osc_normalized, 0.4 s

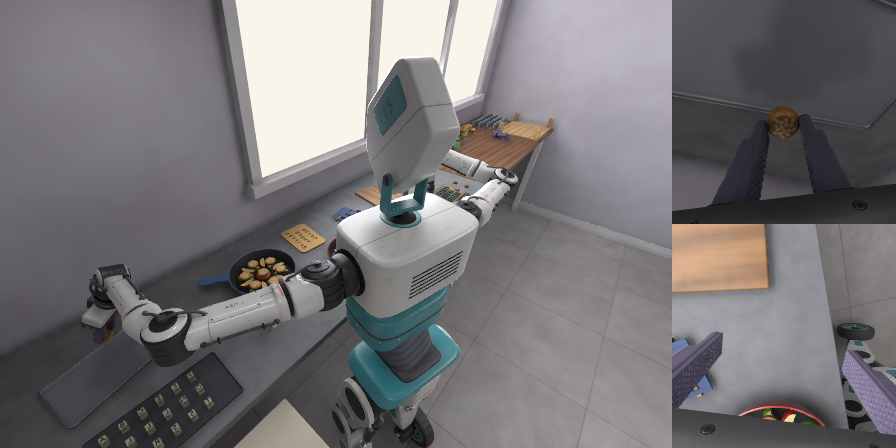R 389 -423 1038, 1 0 -100, -99 13 -1, 128. L 457 742 951, 28 38 -88, -80 60 1, 33. Base. Camera -372 480 1718, 69 -45 -57, -55 -84 0

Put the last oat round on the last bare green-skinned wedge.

[0.000, 0.000, 0.000, 0.000, 0.000, 0.000, -1.00, 0.147, -0.709, 0.002, 0.004, -0.008, -0.245, 0.52, 0.000, 0.000, 0.000]
